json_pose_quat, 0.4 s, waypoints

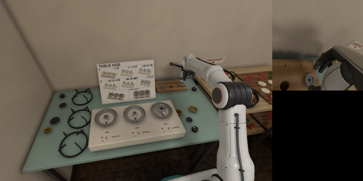R 810 -193 77, 1 -2 -100, 76 -65 2, 52, tips 21 30 176, 34 103 178, 9 103 178, -14 57 94, -30 56 85. Base. Camera 24 366 762, 73 -15 -67, -20 -98 0
{"arm": {"position": [0.810, -0.193, 0.077], "rotation": [0.011, 0.908, 0.419, 0.000], "gripper": 0.052, "thumb": [0.021, 0.030, 0.176], "index": [0.034, 0.103, 0.178], "middle": [0.009, 0.103, 0.178], "ring": [-0.014, 0.057, 0.094], "little": [-0.030, 0.056, 0.085]}, "base": [0.000, 0.000, 0.000]}

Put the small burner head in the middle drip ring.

{"arm": {"position": [0.812, -0.191, 0.041], "rotation": [0.011, 0.906, 0.423, -0.001], "middle": [0.009, 0.104, 0.178], "ring": [-0.014, 0.057, 0.093], "little": [-0.030, 0.056, 0.084]}}
